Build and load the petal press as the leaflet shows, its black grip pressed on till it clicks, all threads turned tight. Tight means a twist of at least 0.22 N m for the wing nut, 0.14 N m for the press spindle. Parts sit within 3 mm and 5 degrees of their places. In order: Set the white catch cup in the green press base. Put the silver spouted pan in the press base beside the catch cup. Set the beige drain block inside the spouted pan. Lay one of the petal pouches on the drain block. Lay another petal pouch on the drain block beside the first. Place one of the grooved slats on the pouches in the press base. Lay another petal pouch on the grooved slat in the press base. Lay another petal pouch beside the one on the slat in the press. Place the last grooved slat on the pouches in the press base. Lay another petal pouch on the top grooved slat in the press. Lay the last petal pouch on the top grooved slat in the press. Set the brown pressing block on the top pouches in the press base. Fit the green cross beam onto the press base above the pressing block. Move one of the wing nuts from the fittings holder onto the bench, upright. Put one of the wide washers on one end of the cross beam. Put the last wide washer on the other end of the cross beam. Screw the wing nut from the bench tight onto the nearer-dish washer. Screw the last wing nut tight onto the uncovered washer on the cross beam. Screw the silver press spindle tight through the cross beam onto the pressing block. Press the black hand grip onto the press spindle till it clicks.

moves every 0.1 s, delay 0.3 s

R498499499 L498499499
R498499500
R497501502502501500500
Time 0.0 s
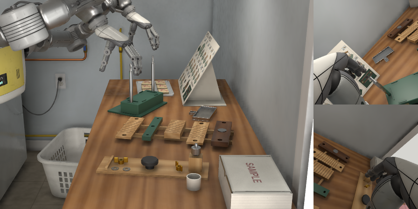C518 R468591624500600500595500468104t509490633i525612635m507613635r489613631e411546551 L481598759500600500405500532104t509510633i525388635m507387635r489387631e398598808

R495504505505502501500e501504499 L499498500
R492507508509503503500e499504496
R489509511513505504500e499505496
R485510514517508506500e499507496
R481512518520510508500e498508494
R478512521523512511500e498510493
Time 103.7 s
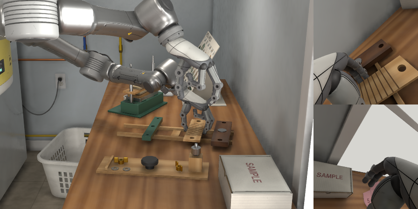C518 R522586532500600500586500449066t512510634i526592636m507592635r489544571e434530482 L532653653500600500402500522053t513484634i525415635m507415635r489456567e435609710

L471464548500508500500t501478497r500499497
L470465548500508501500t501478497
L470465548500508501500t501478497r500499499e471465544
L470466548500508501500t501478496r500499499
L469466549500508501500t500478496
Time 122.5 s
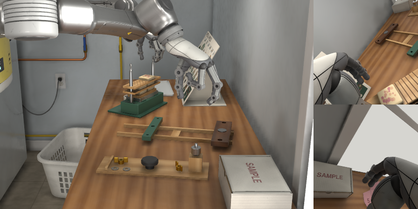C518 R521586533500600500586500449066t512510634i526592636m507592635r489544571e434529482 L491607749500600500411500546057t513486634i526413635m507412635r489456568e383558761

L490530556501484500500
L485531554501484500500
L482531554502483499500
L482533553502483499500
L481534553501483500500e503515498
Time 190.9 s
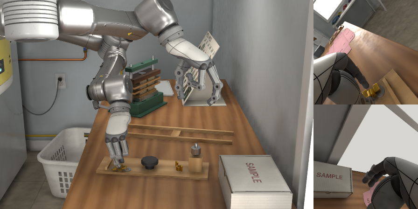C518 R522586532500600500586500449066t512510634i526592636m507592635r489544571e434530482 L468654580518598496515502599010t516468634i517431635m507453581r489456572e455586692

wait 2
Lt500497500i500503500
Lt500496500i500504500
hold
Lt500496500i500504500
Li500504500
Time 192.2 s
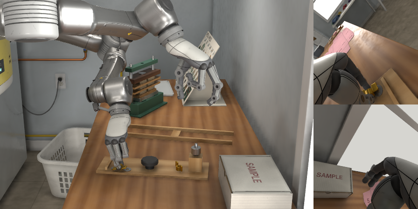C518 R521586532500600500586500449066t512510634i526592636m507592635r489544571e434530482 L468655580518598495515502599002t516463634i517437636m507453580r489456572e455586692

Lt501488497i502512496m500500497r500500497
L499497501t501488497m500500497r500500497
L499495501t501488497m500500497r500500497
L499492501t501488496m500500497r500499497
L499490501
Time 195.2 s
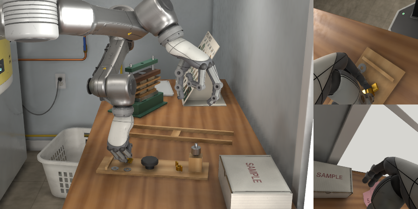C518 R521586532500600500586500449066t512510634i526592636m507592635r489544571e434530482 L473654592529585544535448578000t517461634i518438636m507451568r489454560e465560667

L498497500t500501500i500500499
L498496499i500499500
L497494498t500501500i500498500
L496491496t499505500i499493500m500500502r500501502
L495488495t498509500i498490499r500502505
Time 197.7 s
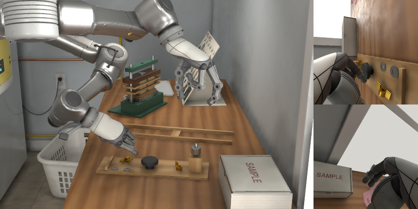C518 R521586532500600500586500449066t512510634i526592636m507592635r489544571e434530482 L473648592540568562416501554034t513485634i516415635m507453580r489456571e455594656

hold
hold
L498498502497511502500i500501500
L498497504494521504500t501496500i500504500
L498496507492528507500t501493500i500508500
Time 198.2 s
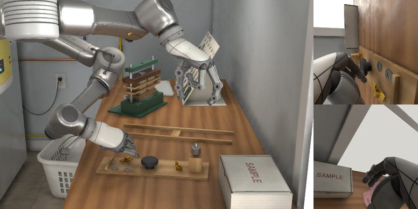C518 R522586532500600500586500449066t512510634i526592636m507592635r489544571e434530482 L473651592539564566412504548034t513485634i516415635m507453580r489456571e454594652

L498496508491530508500t502490500i500510500e512470551
L498496507492531510500t502490500i500511500e510465553
L499495506494531510500t502491500i500505500e506464553
L499495506495531511500t500498500i500505500e501466553
L499496506495531512500t500497500e498465550
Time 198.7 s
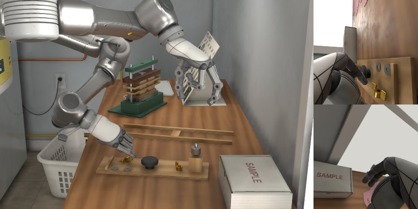C518 R522586533500600500586500449066t512510634i526592636m507592635r489544571e434530482 L473651593554575539438504578021t514476634i516424636m507453580r489456571e460582673

L500496506496531512500t500498499i500504499
L501496506498531513500t501488497i502512496m500500498r500500498
L501496506499531513500t500499500i500501500m499500500r499500500
L502495505500531513500t500497500i501503500m499500500r500500499
L502496504501531512500t500490497i501510497m500500497r500500497
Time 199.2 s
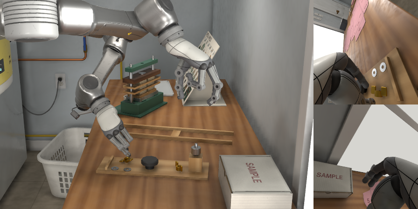C518 R521586532500600500586500449066t512510634i526592636m507592635r489544571e434530482 L473650594550586505486502599010t515469634i517432635m507453580r489456571e460565694

L502496503502529511500t499501500i499499500m500500501r500500501
L502500502503522509500t499506502i499492502m500500501r500500502
L501503501502514506500i498490503m500500502
L500503501
L499501502
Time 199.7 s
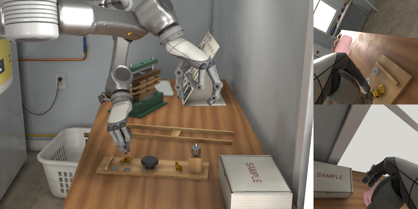C518 R522586532500600500586500449066t512510634i526592636m507592635r489544571e434530482 L473649595530595486537502593000t517462632i517438634m507453579r489457570e461547691

Li500499500
hold
L499500500
L498504500
L497509500
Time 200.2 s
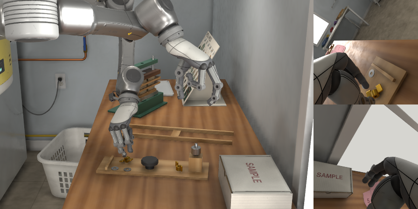C518 R521586532500600500586500449066t512510634i526592636m507592635r489544571e434530482 L473650595525596485544502590010t515468635i516432635m507453580r489456571e462546689

L498510500
L500509500
hold
hold
L499499500
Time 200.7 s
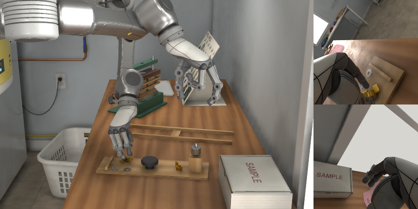C518 R521586532500600500586500449066t512510634i526592636m507592635r489544571e434530482 L472653594525596486544502590010t515468635i517431635m507453580r489456571e462549689

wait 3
Lt501495500i500504500
Lt501494500i500505500
Lt501494500i500505500
Lt501495500i501505500
Lt501495500i501505500
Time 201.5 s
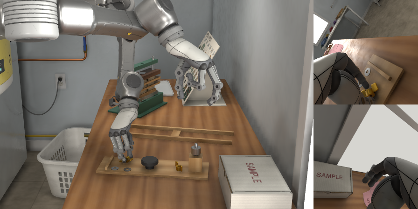C518 R521586532500600500586500449066t512510634i526592636m507592635r489544571e434530482 L473655594525596486544502590008t516467635i517432636m507453580r489456571e462550688

Lt500497499i500503499
Lt501492497i501507497m500500498r500500498
Lt501488495i502512495m500500496r500500497
Lt501487495i502513495r500500497
Lt501487496m500500497r500500497
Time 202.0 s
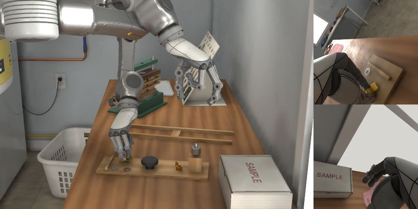C518 R521586532500600500586500449066t512510634i526592636m507592635r489544571e434530482 L473655594525596486544502590001t516462635i517437636m507453580r489456571e462550688

L499498501t501487496i502512496m500500497r500500497
L499496501t501487496m500500497r500500497
L499493501t501487496m500500497r500499497
L499490501t501487496m500500497r500499497
L499490501t501487496m500500497r500499497
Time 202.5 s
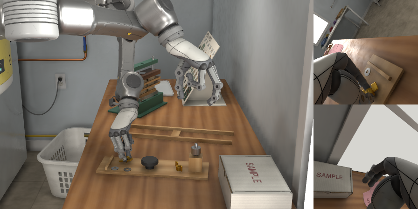C518 R521586532500600500586500449066t512510634i526592636m507592635r489544571e434530482 L473654594525596486544502590000t517461634i517438635m507453575r489456566e462550688

Lt501488496m500500497r500499497
Lt501488496m500500497
Lt501488496m500499497r500499498
Lt501488496r500499499
L500497503499500501500t501488496
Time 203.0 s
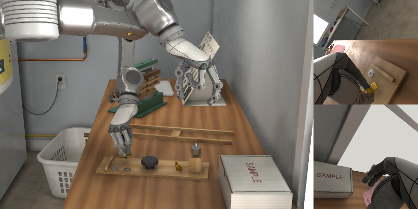C518 R521586532500600500586500449066t512510634i526592636m507592635r489544571e434530482 L473651594525596486544502590000t517461634i517438635m507452570r489455561e462547689

L501493506497498503500t501488496
L505492512493495508500t501488496
L508495520488491513500t501488496
L511498527483489516500t501488496
L512500530481488517500t501488496
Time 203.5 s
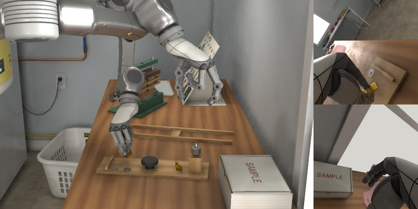C518 R521587532500600500586500449066t512510634i526592636m507592635r489544571e434530482 L473650595522596483542506590000t517461634i517438635m507451568r489454560e461548693

L512501530480489516500t501488496
L511501528479490514500t501488496
L509504524481492511500t501488496
L506509518486494508500t501488496
L503514509492497504500t501488496
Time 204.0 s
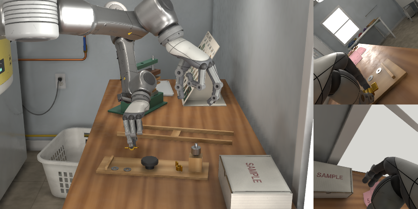C518 R522586533500600500586500449066t512510634i526592636m507592635r489544571e434530482 L478649606503592461521538590000t517461634i517438635m507451568r489454560e452563712

L501516503t501488496
L499513500t501488496
L499509500t501488496
L499505500t501488496
Lt501488496
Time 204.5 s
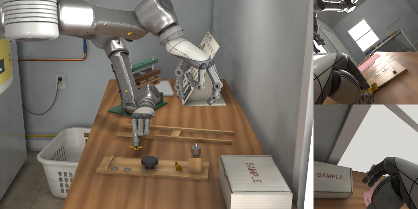C518 R521586533500600500586500449066t512510634i526592636m507592635r489544571e434530482 L481654613496582442508558581000t517461634i517438635m507451568r489454560e445577719

Lt501488496
Lt501488496i502513495
Lt500488496
L499499501t500494498i501507498
L499499503t500499500i500500501
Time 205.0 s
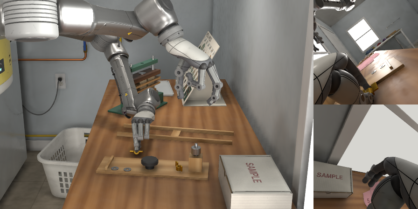C518 R521586533500600500586500449066t512510634i526592636m507592635r489544571e434530482 L481656613496582442508558581000t517460634i517438635m507451568r489454560e445579718

L499498504502500500500t500501500i500499500
L499498506503500500500
L500498507504500499500t500502500i500500499
L500499507505500499500i500499500
L499499505505500499500t499505500i499495500m500500501
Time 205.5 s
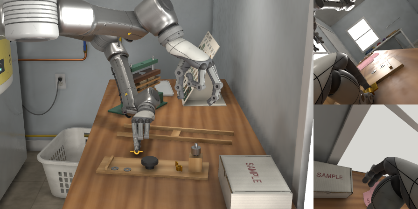C518 R521586532500600500586500449066t512510634i526592636m507592635r489544571e434530482 L481656614496583444508556582002t517462634i517436636m507451568r489454560e445578719

L499498504t499507500i499495500m500500502r500502505
L499496503503500500500t499507500m500501507r500503507
L499493502504500500500t499506501i500499500m500501505r500502508
L499486498508500499500m500501507r500501506
L499476495512500498500t500499500m500500506
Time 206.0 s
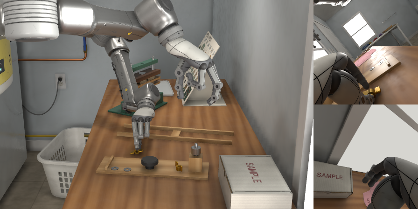C518 R521586532500600500586500449066t512510634i526592636m507592635r489544571e434530482 L481656617497586449509551586008t516466634i516431636m507452569r489455563e446573719

L498470493516500498500m499500505r500500502
L498469493517500497500
L498476495513500498500
L499487498507500499500t500499500m500500501
hold
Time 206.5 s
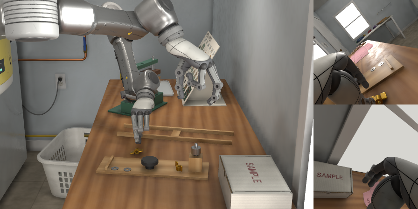C518 R522586533500600500586500449066t512510634i526592636m507592635r489544571e434530482 L481648617499593464509536593011t515469634i516430636m507453579r489457571e450559717

hold
L499500501
hold
hold
L498499499
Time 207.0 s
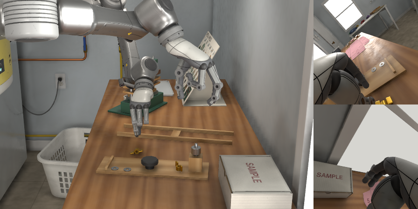C518 R522586533500600500586500449066t512510634i526592636m507592635r489544571e434530482 L481642616501597476510524597010t516468634i517430636m507453580r489457571e452547713

hold
hold
hold
L496505498510498495500i500502500
L493511496521495489500t500495499i500506498m500500499r500500499
L491515493529495485500t500499500i500502500m500500501r500500501
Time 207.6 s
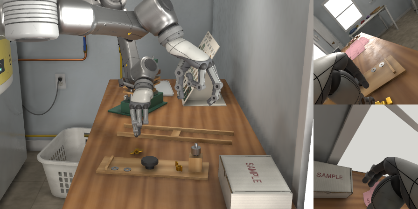C518 R521586532500600500586500449066t512510634i526592636m507592635r489544571e434530482 L481642615501597476510524597010t516468634i517430636m507453580r489457571e452547713

L492516493531495484500t500499500i500502500m500500501r500500501
L493515494529497486500t500495499i501506499m500500498r500500499
L494512497525498489500t500500501i500499500m500500499r501500500
L496507500516499493500t500501501r500500501
Lm500500501r500500501
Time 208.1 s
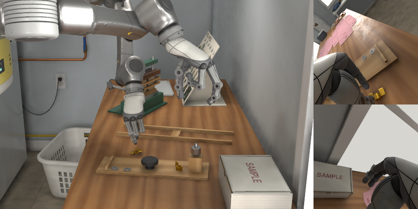C518 R521586532500600500586500449066t512510634i526592636m507592635r489544571e434530482 L479649615519598510505489599006t516466634i517433635m507453581r489457571e459534694

Lt500501500m500500501
hold
hold
hold
L499500499501501500500
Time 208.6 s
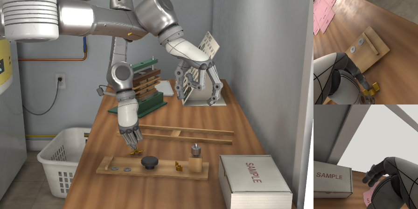C518 R521586532500600500586500449066t512510634i526592636m507592635r489544571e434530482 L478652615529590533500466594006t516466635i517433635m507453580r489457572e461525672

L500502499501502500500
L501505500
L502508501
L501509501
L501508500
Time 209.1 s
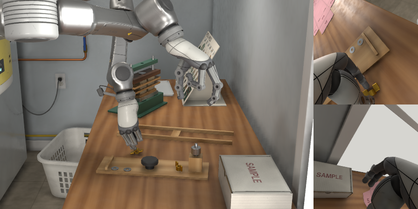C518 R521586532500600500586500449066t512510634i526592636m507592635r489544571e434530482 L478653614529590533502465593007t516466634i517433635m507453580r489457572e461526670

L501505500
L500504500
L499502501
hold
hold
